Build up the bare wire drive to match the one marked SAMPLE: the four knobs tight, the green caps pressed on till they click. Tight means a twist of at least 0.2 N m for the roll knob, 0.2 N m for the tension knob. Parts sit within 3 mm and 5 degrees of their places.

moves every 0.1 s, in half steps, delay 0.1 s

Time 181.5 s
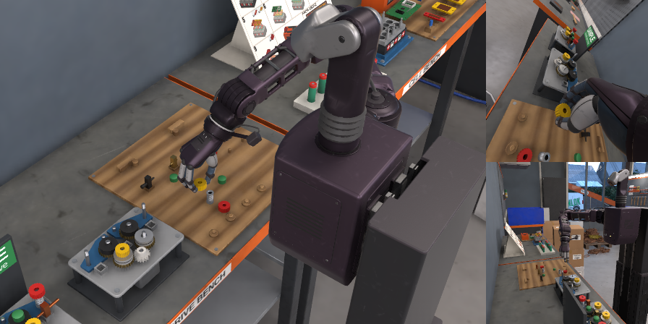C542 R478741501501600501415501448020t512521604i521554605m505554605r491536547l482535543e551678553

R420488410499496501500
R424494415
R428498419500496500500
R441504430
R453512443
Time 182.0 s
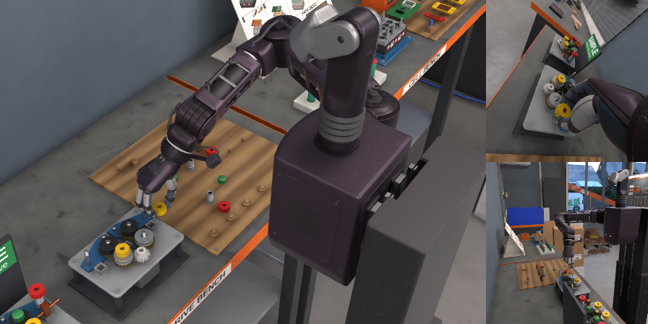C542 R459739480501600500417501445020t512521604i521554605m505554605r491536547l482535543e522681545

R469520463
R485520481
R496516493
hold
R500502497
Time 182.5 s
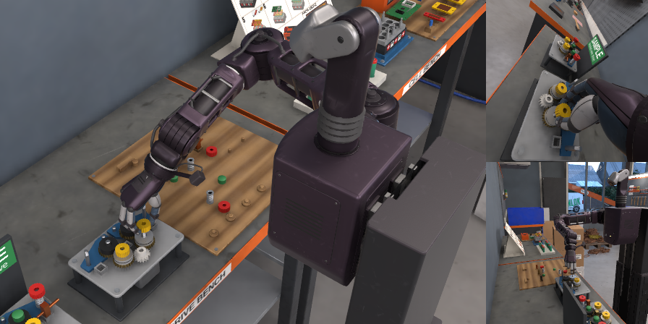C542 R454743474501600500417501445020t512521604i521554605m505554605r491536547l482535543e512685539

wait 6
R500500497
hold
hold
R502504496
R502508496
R501510499
R500512500
